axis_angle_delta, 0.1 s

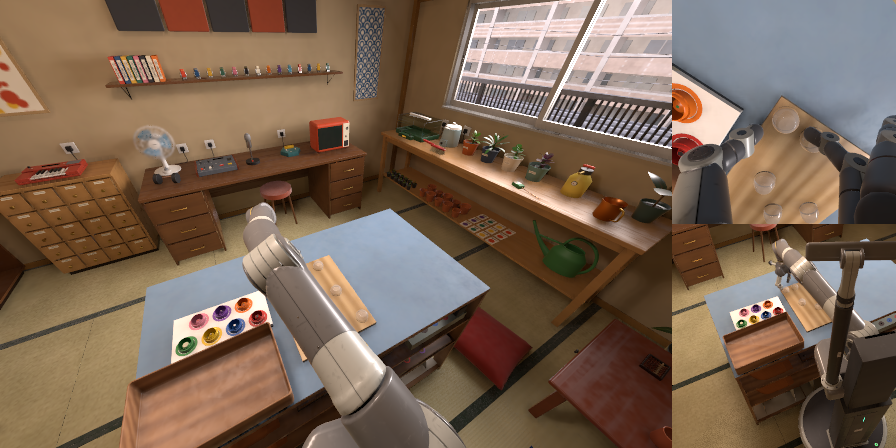R 757 214 80, 1 -1 -100, 71 -71 2, 54, tips 0 -40 176, 30 124 158, 0 38 178, -30 125 157. Base. Camera 24 135 854, 77 -20 -61, -25 -97 0

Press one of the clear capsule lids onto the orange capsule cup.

position: 0.2 -0.1 -1.7; gripper: 5.4; thumb: 0.0 0.0 0.0; index: 0.0 0.1 -0.1; middle: 0.0 -0.1 -0.1; ring: 0.0 0.0 0.0
